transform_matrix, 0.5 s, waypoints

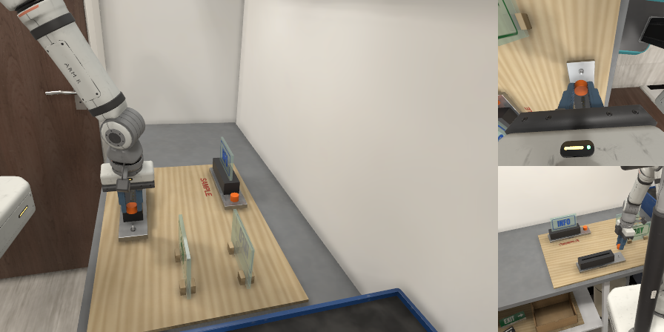R 435 78 100, -3 20 -98, -99 -16 0, 25. Base. Camera 584 -634 576, 16 88 -45, 99 -14 8
matrix: 0.161 -0.986 -0.031 0.435 -0.967 -0.164 0.196 0.078 -0.199 -0.002 -0.980 0.100; gripper: 0.025
base: 0.000 0.000 0.000

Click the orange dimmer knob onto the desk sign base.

matrix: 0.154 -0.988 -0.029 0.431 -0.968 -0.156 0.198 0.080 -0.200 -0.002 -0.980 0.066; gripper: 0.000
